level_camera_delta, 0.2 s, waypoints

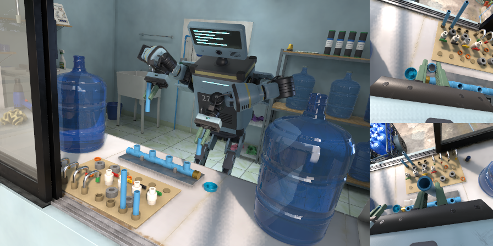R -145 249 1184, -34 74 -58, -86 0 51, 20. L 103 396 1048, -34 74 -58, -87 -1 49, 20. Base. Camera 608, 3 29 96, 100 -10 0

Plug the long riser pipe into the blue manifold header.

R510541510500500500480 L484514535500500500480
